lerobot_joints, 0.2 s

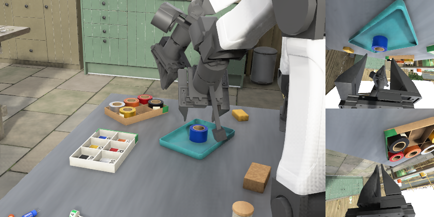R joints 9 5 116 30 108 37, 432 -270 63, 50 -23 -83, 52 85 8, 8. L joints 56 8 117 13 82 -12, 286 -59 67, 26 -63 -73, 94 34 3, 64. Camera 142 748 414, 26 -89 -37, -96 -29 3
{"right_j1.pos": 8.6, "right_j2.pos": 5.1, "right_j3.pos": 115.7, "right_j4.pos": 30.1, "right_j5.pos": 107.5, "right_j6.pos": 36.8, "right_grip.pos": 11, "left_j1.pos": 55.7, "left_j2.pos": 7.8, "left_j3.pos": 117.2, "left_j4.pos": 12.6, "left_j5.pos": 81.6, "left_j6.pos": -11.6, "left_grip.pos": 85}

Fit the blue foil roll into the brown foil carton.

{"right_j1.pos": 8.6, "right_j2.pos": 5.1, "right_j3.pos": 115.7, "right_j4.pos": 30.1, "right_j5.pos": 107.5, "right_j6.pos": 36.8, "right_grip.pos": 11, "left_j1.pos": 55.8, "left_j2.pos": 8.1, "left_j3.pos": 117.7, "left_j4.pos": 11.8, "left_j5.pos": 81.6, "left_j6.pos": -11.6, "left_grip.pos": 85}
